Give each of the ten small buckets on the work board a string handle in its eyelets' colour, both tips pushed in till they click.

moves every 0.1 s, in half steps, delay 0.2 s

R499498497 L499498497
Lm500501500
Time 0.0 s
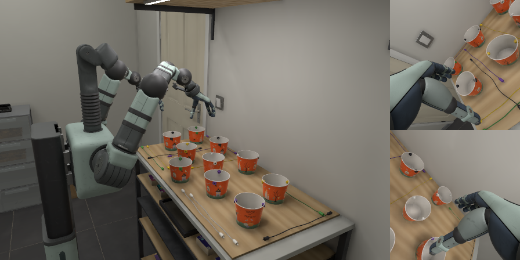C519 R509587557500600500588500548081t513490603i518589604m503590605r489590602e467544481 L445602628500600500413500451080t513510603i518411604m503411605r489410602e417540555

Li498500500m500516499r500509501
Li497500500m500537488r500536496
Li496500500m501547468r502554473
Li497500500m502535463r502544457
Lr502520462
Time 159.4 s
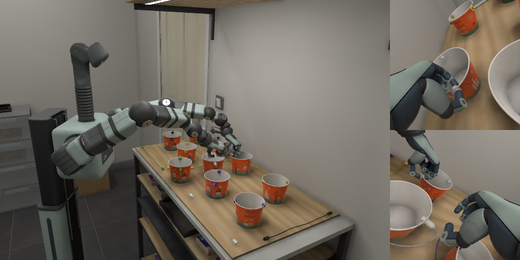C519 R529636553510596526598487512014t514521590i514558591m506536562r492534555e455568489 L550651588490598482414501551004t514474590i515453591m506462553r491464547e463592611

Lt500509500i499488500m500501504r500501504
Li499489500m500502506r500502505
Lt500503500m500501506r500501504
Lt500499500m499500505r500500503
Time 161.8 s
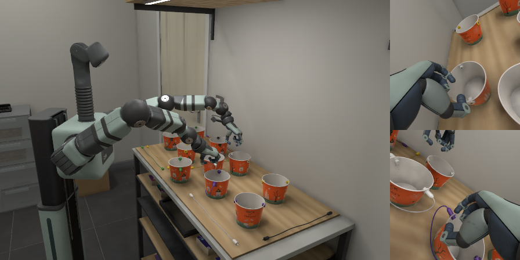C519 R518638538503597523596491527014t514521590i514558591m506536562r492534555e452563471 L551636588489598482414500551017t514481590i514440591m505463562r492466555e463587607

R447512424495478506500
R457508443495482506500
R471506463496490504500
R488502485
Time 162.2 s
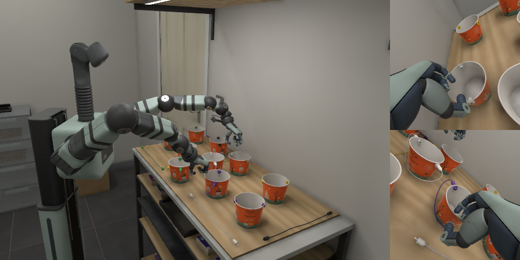C519 R506642520495598518590497543014t514521590i514558591m506536562r492534555e445562453 L551636588489598482414500551017t514481590i514440591m505463562r492466555e463587607

hold
hold
hold
hold
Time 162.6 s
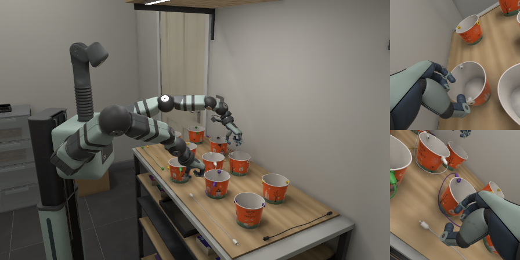C519 R502643515492598516588500547014t514521590i514558591m506536562r492534555e443562448 L551636588489598482414500551017t514481590i514440591m505463562r492466555e463587607

hold
R497498501
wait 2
R496502503
R490518515
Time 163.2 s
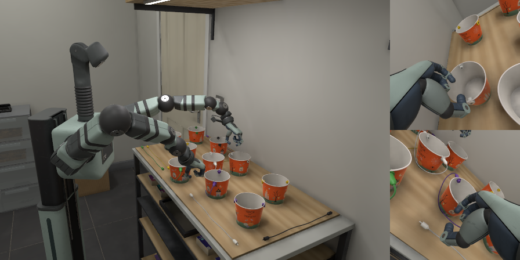C519 R502642515492598516588500547014t514521590i514558591m506536562r492534555e443562449 L551636588489598482414500551017t514481590i514440591m505463562r492466555e463587607

R483538529
R480562535
R483578529
R492580507
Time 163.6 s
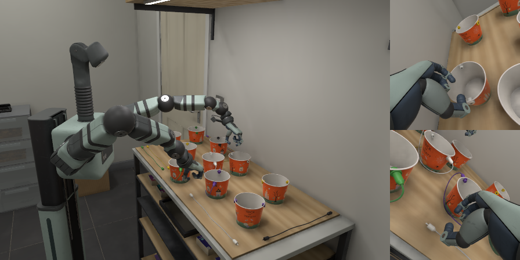C519 R501647518492598516588500547014t514521590i514558591m506536562r492534555e445563451 L550636588489598482414500551017t514481590i514440591m505463562r492466555e463587607

R501570489
R505554485
R502538487
R500518496
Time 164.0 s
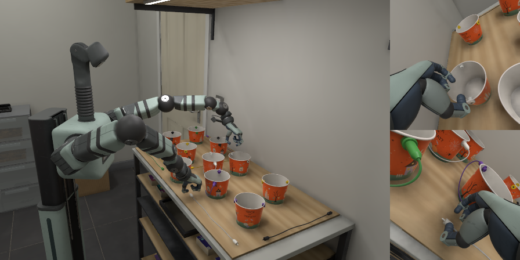C519 R500664521492598515588500547014t514521590i514558591m506536562r492534555e452571454 L551636588489598482414500551017t514481590i514440591m505463562r492466555e463587607

hold
hold
hold
Ri500499500 Lt501498500i500501500
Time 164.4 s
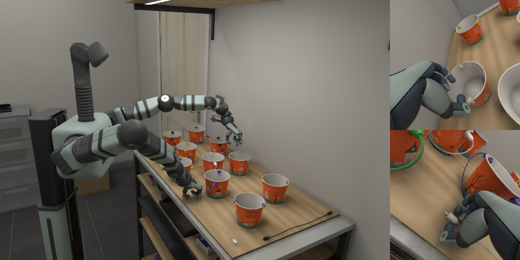C519 R500668520492598516588500547014t514521590i514558591m506536562r492534555e454575454 L551636588489598482414500551017t514481590i514440591m505463562r492466555e463587607

Rt500504500i500495500
Lt500495499i500505499m500500498r500500498
Rt500504500i500495500 Lt499500500i500501500m500501500r500501500
Ri500495500 Lt500496499i500504499m500500499r500500499
Rt500502500i500495500 Lt500501501i500499501m500500501r500500501
